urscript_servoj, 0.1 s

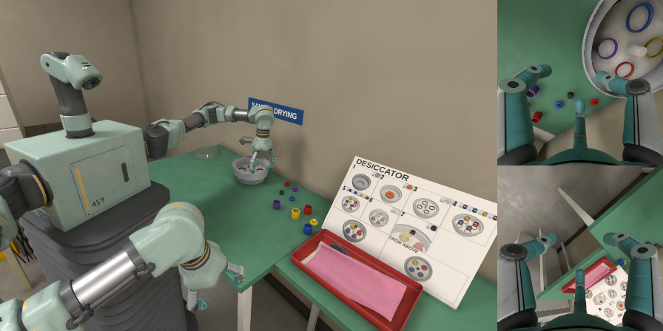R joints 86 30 -76 102 -113 97 132, 489 -30 136, -1 39 -92, -1 92 39, 80, tips 0 -48 147, 41 24 147, -42 24 147. L joints 73 99 -67 103 -126 120 108, 294 587 121, -2 -1 -100, -81 59 1, 69, tips 0 36 147, 49 -28 147, -31 -18 147. Torso joints 344. Base. Camera 725 -332 616, -42 79 -44, 87 48 3
servoj([1.5069, 0.5178, -1.3267, 1.7724, -1.9638, 1.6864, 2.3020]) # right
rq_move(111) # right
set_thumb([0.000, -0.048, 0.147]) # right
set_index([0.041, 0.024, 0.147]) # right
set_middle([-0.042, 0.024, 0.147]) # right
servoj([1.2798, 1.7206, -1.1643, 1.7918, -2.2003, 2.0909, 1.8890]) # left
rq_move(131) # left
set_thumb([0.000, 0.036, 0.147]) # left
set_index([0.049, -0.028, 0.147]) # left
set_middle([-0.031, -0.018, 0.147]) # left
set_torso([0.344])
set_base([0.000, 0.000, 0.0000])

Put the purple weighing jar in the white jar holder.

set_thumb([0.000, -0.049, 0.147]) # right
set_index([0.042, 0.024, 0.147]) # right
servoj([1.2807, 1.6271, -1.1413, 1.8073, -2.2319, 2.1154, 2.0135]) # left
set_thumb([0.000, 0.036, 0.146]) # left
set_base([0.000, 0.000, -0.0002])
